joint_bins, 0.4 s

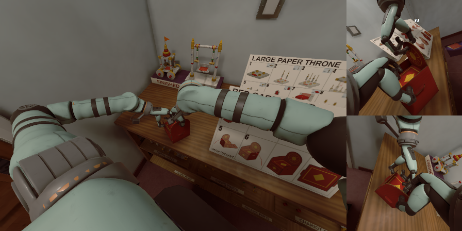R joints 105 -2 -81 73 98 -69 52, 359 253 131, -9 -18 -98, 38 90 -20, 0, tips 15 27 90, 17 37 87, 5 38 53. L joints -19 80 2 120 132 -36 -33, 354 310 86, 2 -43 -90, -78 56 -28, 28, tips 14 -11 91, 13 -67 91, 5 -36 63. Torso joints 220. Base. Head 39 44. Camera 132 54 558, 45 45 -77, 62 -78 -9

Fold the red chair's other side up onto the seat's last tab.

128 128 128 128 128 128 128 0 128 128 128 128 128 128 128 128 128 130 129 126 128 127 128 130 84 128 128 128 128 128 128 128 128 128 128 128 128 128 128 128
